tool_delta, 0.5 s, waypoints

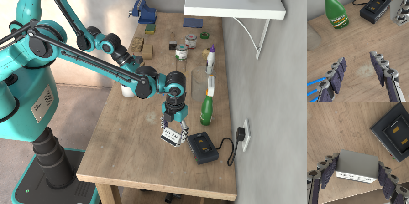R 65 788 653, 2 100 2, 78 0 -62, 74. L -30 731 853, 60 76 -24, -37 0 -93, 52. Camera 895, -2 69 73, 100 2 0

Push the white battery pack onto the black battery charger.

R551571488482570550490 L572574626491533508461
